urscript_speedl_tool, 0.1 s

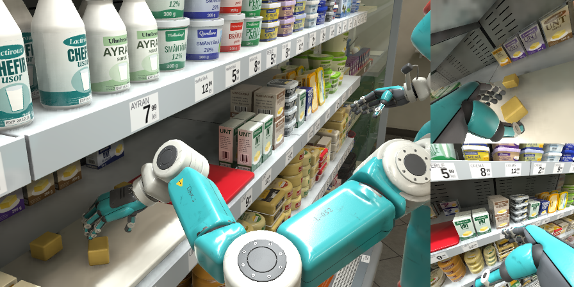R 325 271 960, -78 57 -26, -31 1 95, 63, tips 10 -8 81, 14 69 82, 3 70 83, -8 70 80, -19 69 68. L -161 354 612, -26 92 29, 95 19 23, 44, tips 10 -4 82, 14 -58 83, 3 -58 83, -8 -59 80, -19 -59 72. Camera 421, 0 34 94, 100 0 0

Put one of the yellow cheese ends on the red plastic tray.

speedl(in_tool([0.000, 0.000, 0.000, 0.00, 0.00, 0.00]), a=5) # right
rq_move(0) # right
set_thumb([0.000, 0.000, 0.000]) # right
set_index([0.000, 0.000, 0.000]) # right
set_middle([0.000, 0.000, 0.000]) # right
set_ring([0.000, 0.000, 0.000]) # right
set_little([0.000, 0.000, 0.000]) # right
speedl(in_tool([-0.049, -0.026, -0.018, 0.01, 0.01, 0.03]), a=5) # left
rq_move(79) # left
set_thumb([0.000, 0.000, 0.000]) # left
set_index([0.000, 0.000, 0.000]) # left
set_middle([0.000, 0.000, 0.000]) # left
set_ring([0.000, 0.000, 0.000]) # left
set_little([0.000, 0.000, 0.000]) # left
